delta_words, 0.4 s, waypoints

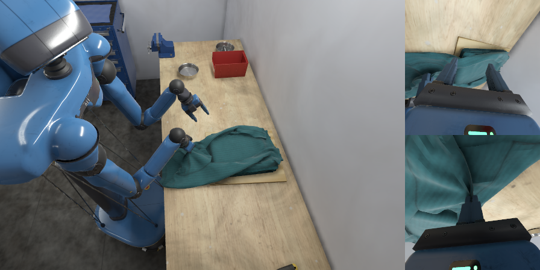R -44 1047 656, 21 94 27, -82 1 58, 4. L 18 939 805, 54 84 -7, 82 -51 25, 66. Base. Camera 1991, 2 81 58, 100 -3 0

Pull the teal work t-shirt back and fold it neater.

R left 1 down 2 away 3 tipaway 0 open 2 L right 0 B500500500
